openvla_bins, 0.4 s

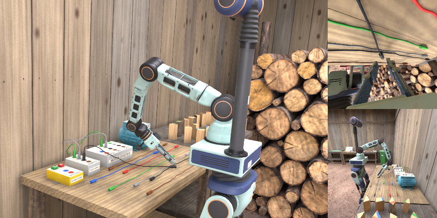R 38 270 1775, 68 70 22, -12 -19 98, 31. Base. Camera 646, 6 -98 -19

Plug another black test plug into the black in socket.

128 130 128 128 128 128 57 128 128 128
